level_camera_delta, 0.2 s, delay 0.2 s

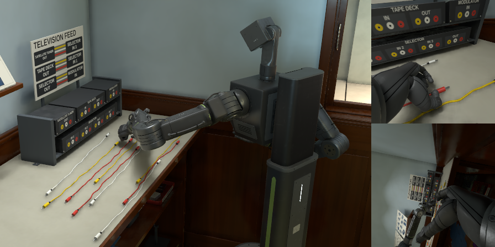R 295 829 2113, -65 -50 -57, -72 18 67, 81, tips 13 -11 103, 18 89 104, 4 90 105, -10 90 102, -23 87 86. L -230 870 2070, 15 84 52, 96 0 -28, 10, tips 14 -24 90, 15 -56 92, 5 -36 62, -8 -34 55, -18 -33 50. Base. Camera 892, 1 36 93, 100 -3 0

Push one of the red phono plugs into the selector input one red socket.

R500500500500500500500t500500500i500500500m499500500r500500500l500501500 L502526507501500500501t500501500i500500500r500500500l500500500 B500500500
